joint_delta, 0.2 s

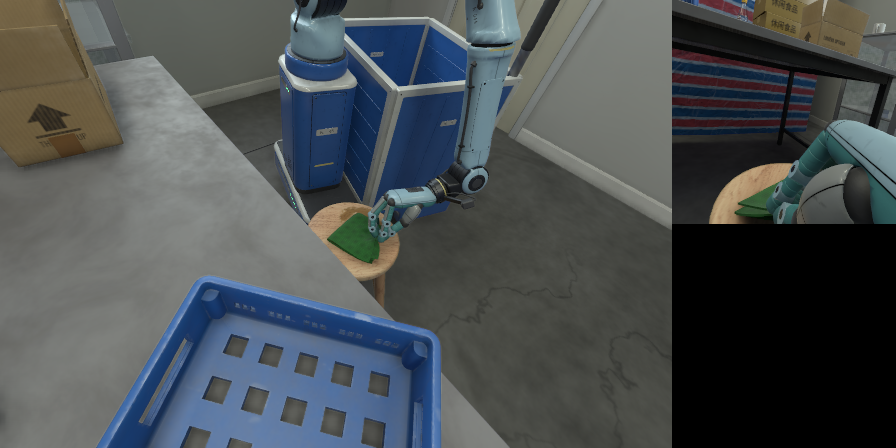R joints -111 49 33 81 119 -72 14, 256 583 456, 51 28 -82, 83 -43 37, 0, tips 13 56 146, 24 60 149, 5 73 148, -15 65 143, -33 69 129. Camera 602 967 1068, -30 -57 -76, -93 36 10

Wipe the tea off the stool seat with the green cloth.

R500499500501500501500500t508528486i499479490m500494497r500499499l500500500
